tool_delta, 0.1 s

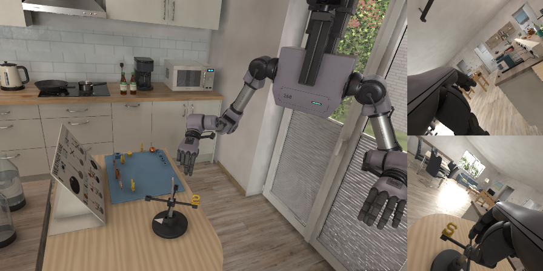R 4 550 834, -4 93 -35, -15 -36 -92, 14, tips 15 32 124, 22 61 126, 5 61 125, -11 40 66, -27 38 59. L 485 434 506, -38 84 -39, 59 54 60, 96, tips 15 12 123, 26 -105 124, 5 -106 125, -16 -106 122, -40 -102 103. Base. Camera 765, 5 42 91, 99 -11 0

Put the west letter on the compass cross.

R448469483495492520501t500501500i500500500m500500500r500500500l500500500 L500500500500500500500 B500500500
